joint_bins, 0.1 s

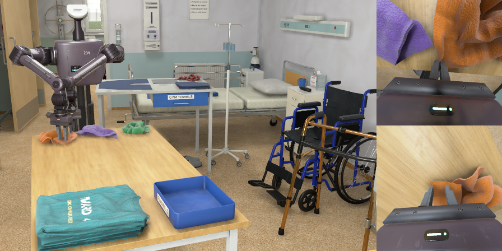R joints 100 25 -126 83 -59 13 8, 539 -164 876, 0 0 -100, -63 -78 0, 29. L joints 99 -13 -122 94 -56 7 16, 343 -101 856, 0 0 -100, 0 -100 0, 4. Torso joints 760. Base. Camera 2735 -262 1530, -90 33 -27, 34 94 0

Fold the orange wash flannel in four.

127 128 128 127 129 128 128 68 128 128 128 128 128 128 128 0 128 128 128 128
